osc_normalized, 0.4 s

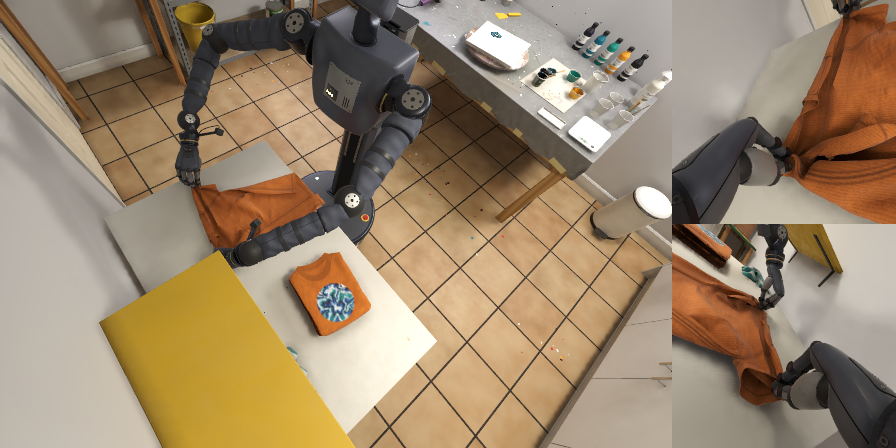R 580 -247 43, 30 24 -92, 61 70 38, 0, tips 15 43 125, 22 48 125, 6 52 127, -13 47 122, -28 49 110. L 698 65 25, 0 0 -100, -55 84 0, 0, tips 14 -46 123, 23 -52 126, 9 -54 128, -12 -47 122, -28 -49 109. Base. Camera 803 461 1040, -42 -21 -89, -65 74 13

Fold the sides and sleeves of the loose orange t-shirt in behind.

[0.001, 0.000, -0.002, 0.000, 0.000, 0.000, 1.00, 0.000, 0.000, 0.000, 0.000, 0.000, 0.000, 0.000, 0.000, 0.000, 0.000, 0.000, 0.000, 0.000, 0.000, 0.000, 0.007, -0.001, -0.039, 0.000, 0.000, 0.000, 1.00, 0.000, 0.000, 0.000, 0.000, 0.000, 0.000, 0.000, 0.000, 0.000, 0.000, 0.000, 0.000, 0.000, 0.000, 0.000, 0.000, 0.000, 0.000]
